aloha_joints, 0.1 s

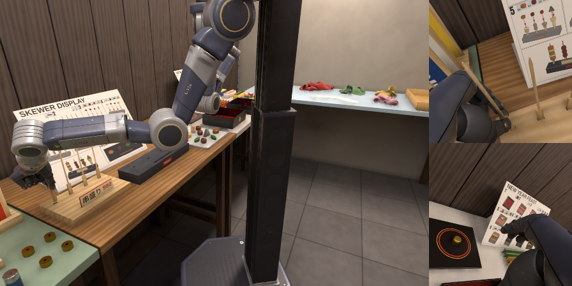R joints 99 3 26 120 45 -87 -47, 41 -560 253, 15 -31 -94, 40 -85 34, 96, tips 15 -12 123, 21 106 124, 4 106 125, -13 107 122, -28 104 102. L joints 6 35 4 54 35 -71 -40, 592 148 92, -15 -27 -95, -86 50 0, 0, tips 15 -40 124, 17 -54 126, 6 -44 65, -10 -41 58, -21 -40 53. Torso joints 690. Base. Camera 200 857 497, -12 -91 -39, -99 13 -1
[0.105, 0.609, 0.068, 0.936, 0.616, -1.234, -0.704, 0.00, 0.015, -0.040, 0.124, 0.017, -0.054, 0.126, 0.006, -0.044, 0.065, -0.010, -0.041, 0.058, -0.021, -0.040, 0.053, 1.719, 0.047, 0.450, 2.101, 0.793, -1.513, -0.815, 1.00, 0.015, -0.012, 0.123, 0.021, 0.106, 0.124, 0.004, 0.106, 0.125, -0.013, 0.107, 0.122, -0.028, 0.104, 0.102, 0.690, 0.000, 0.000, 0.000]

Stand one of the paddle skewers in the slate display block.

[0.107, 0.549, 0.063, 1.135, 0.599, -1.350, -0.621, 0.00, 0.016, -0.052, 0.120, 0.018, -0.042, 0.121, 0.006, -0.045, 0.063, -0.010, -0.041, 0.057, -0.021, -0.041, 0.051, 1.720, 0.048, 0.451, 2.100, 0.794, -1.514, -0.816, 1.00, 0.015, -0.012, 0.123, 0.021, 0.106, 0.124, 0.004, 0.106, 0.125, -0.013, 0.107, 0.122, -0.028, 0.104, 0.102, 0.690, 0.000, 0.000, 0.000]
